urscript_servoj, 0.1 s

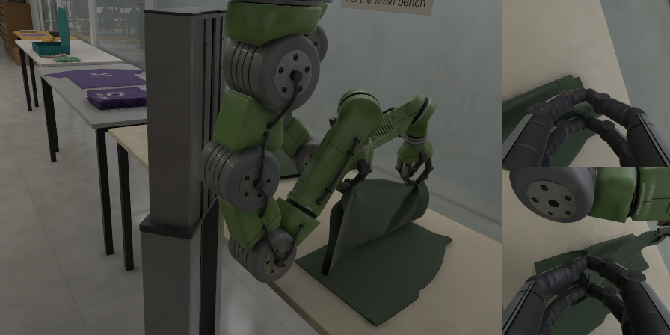R joints -46 -17 25 137 149 146 151, 233 118 1065, 1 63 -78, 82 44 37, 0, tips 18 -4 146, 18 5 147, -18 8 145, -18 -8 145. L joints 21 -21 52 90 116 127 -46, 440 420 971, 17 40 -90, 86 38 33, 0, tips 18 4 147, 18 -5 147, -18 -8 145, -18 7 144. Torso joints 767. Base. Camera 185 -854 1459, -17 91 -38, 98 21 6
servoj([-0.8093, -0.2912, 0.4396, 2.3837, 2.5930, 2.5549, 2.6276]) # right
rq_move(255) # right
set_thumb([0.018, -0.004, 0.146]) # right
set_index([0.018, 0.005, 0.147]) # right
set_middle([-0.018, 0.008, 0.145]) # right
set_ring([-0.018, -0.008, 0.145]) # right
servoj([0.3666, -0.3615, 0.9068, 1.5684, 2.0248, 2.2217, -0.8098]) # left
rq_move(255) # left
set_thumb([0.018, 0.004, 0.147]) # left
set_index([0.018, -0.005, 0.147]) # left
set_middle([-0.018, -0.008, 0.145]) # left
set_ring([-0.018, 0.007, 0.144]) # left
set_torso([0.767])
set_base([0.000, 0.000, 0.0000])

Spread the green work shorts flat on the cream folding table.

servoj([-0.8637, -0.2916, 0.4771, 2.3858, 2.5242, 2.5837, 2.6412]) # right
set_thumb([0.018, 0.030, 0.122]) # right
set_index([0.018, -0.041, 0.107]) # right
set_middle([-0.018, -0.035, 0.112]) # right
set_ring([-0.018, 0.034, 0.112]) # right
servoj([0.4014, -0.3741, 0.9159, 1.5905, 2.0586, 2.2260, -0.8309]) # left
set_thumb([0.018, -0.030, 0.122]) # left
set_index([0.018, 0.042, 0.107]) # left
set_middle([-0.018, 0.035, 0.112]) # left
set_ring([-0.018, -0.034, 0.113]) # left
